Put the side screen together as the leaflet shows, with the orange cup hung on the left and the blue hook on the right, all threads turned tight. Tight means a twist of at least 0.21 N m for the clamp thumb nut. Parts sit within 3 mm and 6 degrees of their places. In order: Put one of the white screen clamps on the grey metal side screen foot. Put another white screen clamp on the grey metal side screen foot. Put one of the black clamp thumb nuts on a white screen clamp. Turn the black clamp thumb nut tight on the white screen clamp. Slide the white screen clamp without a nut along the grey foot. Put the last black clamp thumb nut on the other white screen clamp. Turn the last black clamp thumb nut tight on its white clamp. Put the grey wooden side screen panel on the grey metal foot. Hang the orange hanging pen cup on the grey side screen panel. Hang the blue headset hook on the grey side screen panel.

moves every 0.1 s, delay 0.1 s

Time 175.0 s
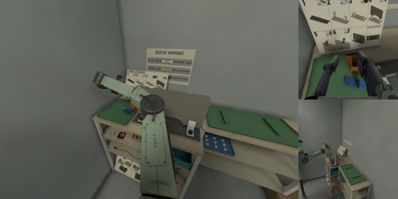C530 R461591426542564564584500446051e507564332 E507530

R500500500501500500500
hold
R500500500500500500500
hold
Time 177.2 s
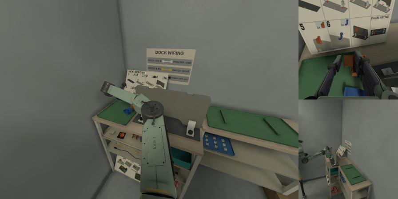C530 R465606432542564564584500446028e508572334 E507530

hold
hold
hold
hold
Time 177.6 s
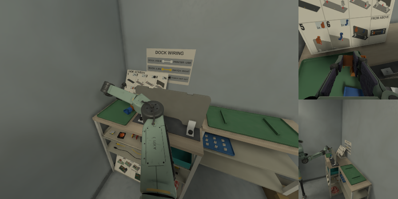C530 R465606432542564564584500446026e508572334 E507530

R500500500500500501524
hold
R500500500500500500500
hold
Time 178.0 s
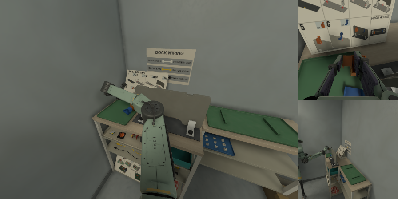C530 R465606432542564564584500446044e508572333 E507530

hold
hold
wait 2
R499498500
R498496500500501500460
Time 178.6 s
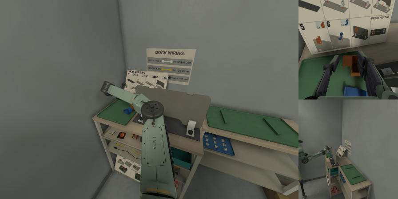C530 R465605432542564564584500446051e508572333 E507530

hold
hold
hold
hold
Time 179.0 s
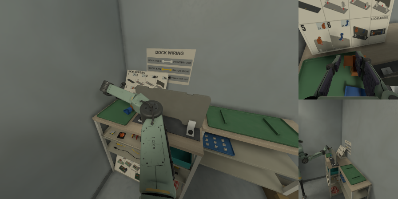C530 R465605432542564564584500445032e507572333 E507530

hold
hold
hold
hold
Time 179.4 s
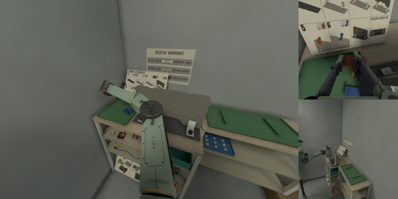C530 R465605432542564564584500445024e507572333 E507530

hold
R500488501
R500474500
R497459498
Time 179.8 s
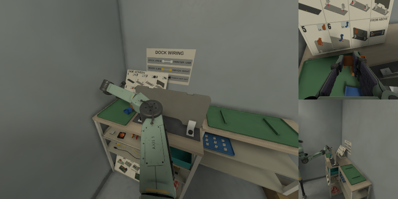C530 R465600432542564564583500445024e506569333 E507530

R493454494500501500500
R482459484500502500500
R470469475500503500500
R462482469500504499500
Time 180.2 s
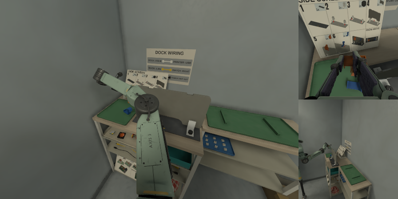C530 R458584426543565563582500443024e500561331 E507530

R460492466500504499500
R460503466500504499500
R463510468500504500500
R469517474500504500500
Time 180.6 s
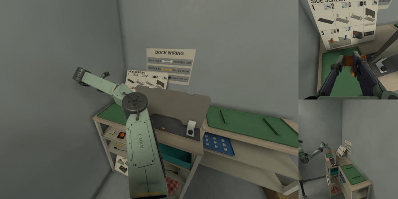C530 R441583412547564561579500439024e488560329 E507530

R479520482
R487523489
R493524494500501500500
R497527497
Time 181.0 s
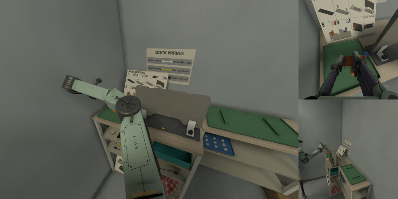C530 R434593406549564560577500437024e485565329 E507530

R499526499
R500522499
R500515500
R500508500
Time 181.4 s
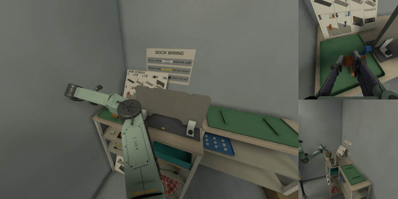C530 R434602406549564559577500436024e485569331 E507530

hold
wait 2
R499500500
R500502500
R500504500499500500500
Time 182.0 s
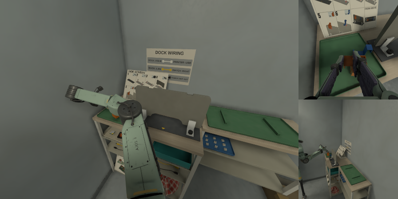C530 R434603406549564559577500436024e486570331 E507530

R500505500
R500505500
R500505500
R500503500
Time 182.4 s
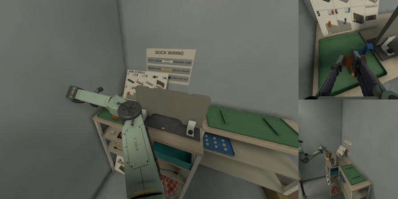C530 R434605406549565559577499436024e486571331 E507530

R500502500
hold
R500500500
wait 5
R500500500500500500515
hold
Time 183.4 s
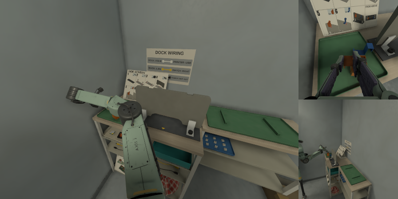C530 R434605406549564559577499436024e486571331 E507530

hold
hold
hold
hold
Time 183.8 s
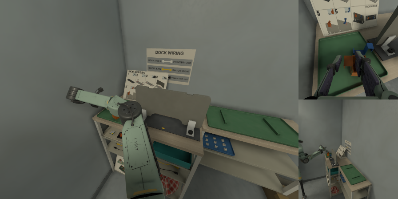C530 R434605406549564559577499436039e486571331 E507530

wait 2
R497488496
R494477492500498500540
R497477490500488500540
R504486492500478500540
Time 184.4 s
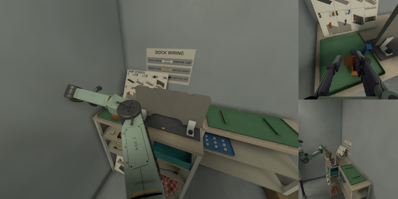C530 R433599404547564560579500439042e488567331 E507530

R510495495500472501500
R511501496500470501500
R511504496500469500500
R511504496500469500500
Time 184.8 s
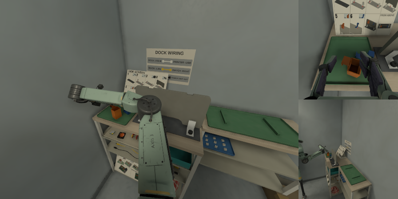C530 R437598401515564575598500480079e515564331 E507530

R511503496500469501500
R512504496499469501500
R512504496499469500500
R511504495500468500500
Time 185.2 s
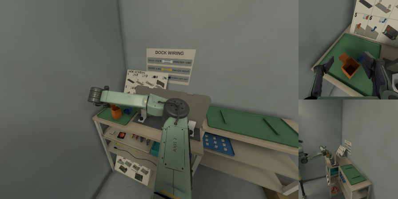C530 R441599400486564575598500519080e538569327 E507530

R511504495500468501500
R512504495500469501500
R511503495500472501500
R510502496500475501500
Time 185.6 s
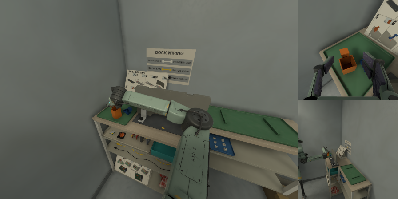C530 R445600397455564562581499559080e555577320 E507530

R507502497500481501500
R504501498500488501500
R502501499500494500500
hold
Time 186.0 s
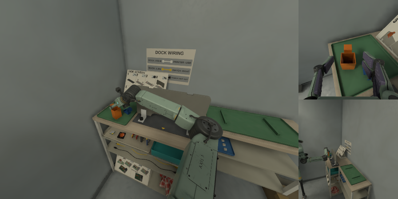C530 R448601396441563550564500577080e559582318 E507530

hold
hold
hold
R497509503
R494518506
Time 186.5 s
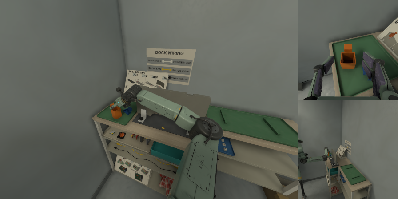C530 R448602397441564549564500577080e558582318 E507530

R491525508
R491526508
R492522506
R493518505
